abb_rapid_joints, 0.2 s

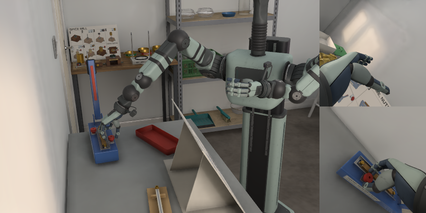R joints 130 6 -18 86 10 -13 29, 596 -420 85, 0 0 -100, 68 -73 0, 32, tips 13 17 104, 20 61 105, 6 61 105, -8 34 55. L joints 142 34 20 137 -60 50 -1, 485 49 356, 37 -91 17, -91 -39 -10, 81, tips 13 10 103, 18 -89 104, 3 -89 105, -11 -90 102. Torso joints 666. Base. Camera 1606 510 755, -77 -52 -37, -54 84 -4
T_ROB_R: MoveAbsJ [130.0,6.0,-17.7,85.9,10.1,-12.6,29.1], vmax, fine, tool0;
T_ROB_R: g_MoveTo 31.7;
T_ROB_R: Set_thumb [12.7,17.0,104.4];
T_ROB_R: Set_index [19.6,61.4,105.2];
T_ROB_R: Set_middle [5.7,61.2,105.4];
T_ROB_R: Set_ring [-8.2,33.5,55.3];
T_ROB_L: MoveAbsJ [142.5,33.7,19.8,137.3,-60.1,50.3,-0.5], vmax, fine, tool0;
T_ROB_L: g_MoveTo 80.6;
T_ROB_L: Set_thumb [12.6,10.3,103.3];
T_ROB_L: Set_index [17.8,-89.0,104.3];
T_ROB_L: Set_middle [3.3,-89.5,105.3];
T_ROB_L: Set_ring [-10.6,-90.1,102.1];
Set_torso [666.2];
Set_base [0.0,0.0,0.0];

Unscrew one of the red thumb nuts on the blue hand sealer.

T_ROB_R: MoveAbsJ [125.1,2.3,-14.6,78.0,23.6,-25.7,46.0], vmax, fine, tool0;
T_ROB_R: g_MoveTo 31.5;
T_ROB_R: Set_thumb [12.0,17.4,104.4];
T_ROB_R: Set_index [19.6,61.3,105.2];
T_ROB_R: Set_middle [5.7,61.8,105.3];
T_ROB_R: Set_ring [-8.2,33.5,55.4];
Set_base [0.1,0.0,0.0];
